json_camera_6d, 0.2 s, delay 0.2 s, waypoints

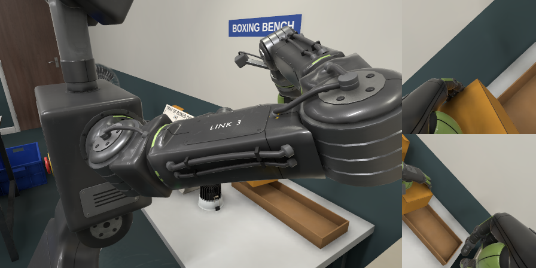R 215 -11 657, 3 93 36, 69 -28 67, 0, tips 11 39 125, 20 54 122, 6 45 62, -10 43 55, -22 42 50. L 220 98 1018, 19 90 39, -92 30 -27, 96, tips 16 14 121, 21 -113 119, 4 -110 123, -12 -110 119, -28 -107 100. Base. Camera 613, -3 -93 -36
{"right": {"position": [0.215, -0.011, 0.657], "rotation": [-0.728, -0.227, 0.647, 0.685, -0.281, 0.672], "gripper": 0.000, "thumb": [0.011, 0.039, 0.125], "index": [0.020, 0.054, 0.122], "middle": [0.006, 0.045, 0.062], "ring": [-0.010, 0.043, 0.055], "little": [-0.022, 0.042, 0.050]}, "left": {"position": [0.220, 0.098, 1.018], "rotation": [0.357, 0.305, -0.883, -0.915, 0.303, -0.265], "gripper": 0.096, "thumb": [0.016, 0.014, 0.121], "index": [0.021, -0.113, 0.119], "middle": [0.004, -0.110, 0.123], "ring": [-0.012, -0.110, 0.119], "little": [-0.028, -0.107, 0.100]}, "base": [0.000, 0.000, 0.000]}

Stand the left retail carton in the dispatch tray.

{"right": {"position": [0.215, -0.011, 0.656], "rotation": [-0.728, -0.227, 0.647, 0.685, -0.281, 0.672], "gripper": 0.000, "thumb": [0.019, 0.078, 0.100], "index": [0.026, 0.019, 0.100], "middle": [0.006, 0.045, 0.066], "ring": [-0.011, 0.042, 0.058], "little": [-0.021, 0.041, 0.053]}, "left": {"position": [0.225, 0.090, 1.040], "rotation": [0.491, 0.289, -0.822, -0.853, 0.351, -0.386], "gripper": 0.096, "thumb": [0.011, -0.004, 0.124], "index": [0.021, -0.095, 0.124], "middle": [0.005, -0.095, 0.125], "ring": [-0.012, -0.099, 0.122], "little": [-0.028, -0.108, 0.100]}, "base": [-0.001, 0.000, -0.001]}
